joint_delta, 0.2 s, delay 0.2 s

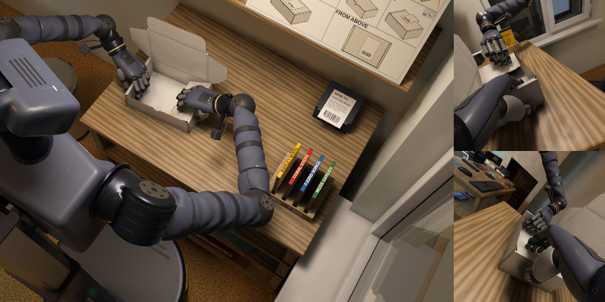R joints 39 31 -57 80 102 -59 -74, 480 -43 844, -3 32 -95, -6 94 32, 39, tips 15 18 124, 21 71 125, 4 74 125, -13 78 122, -28 70 109. L joints 56 37 -88 61 134 -69 -87, 456 160 802, -35 -21 -91, 2 97 -23, 7, tips 17 -45 123, 21 -73 125, 3 -61 128, -12 -61 121, -27 -63 109. Torso joints 760. Base. Camera -125 -498 2228, 37 19 -91, 52 -85 3

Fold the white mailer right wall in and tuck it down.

R551478426481428484600489t500507499i500496499m500498500r500488500l500498500 L492487497469506487499493t499492496i500499500m502512495r500501499l500500500 B500500500
